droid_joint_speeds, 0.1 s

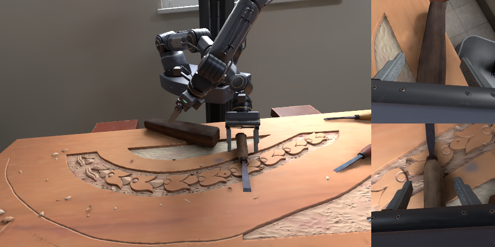R joints -73 102 -9 31 139 -36 66, 382 482 821, 58 41 -71, 58 -82 0, 74. L joints 43 29 24 111 11 40 73, 429 240 897, 16 -58 -80, -97 -26 0, 99. Torso joints 512. Camera 894 757 1252, -60 -63 -50, -69 72 -8

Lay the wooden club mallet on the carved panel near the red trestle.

[-0.04, -0.21, 0.02, 0.22, -0.02, 0.00, 0.02, 0.28, -0.10, -0.32, 0.04, -0.06, 0.07, 0.31, 0.19, 0.10, 0.000]
